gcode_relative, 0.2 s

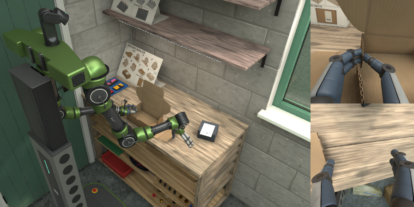R 547 -408 911, 20 -22 -95, -5 -97 22, 126, tips 0 -77 144, 12 74 146, -12 74 146. L 573 53 910, 92 -6 -38, -6 -100 2, 0, tips 0 6 144, 12 -7 145, -12 -7 146. Camera -545 -1165 2274, 58 53 -62, 67 -74 0

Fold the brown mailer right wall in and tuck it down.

T1 G91 G1 X-0.2 Y6.9 Z-6.4
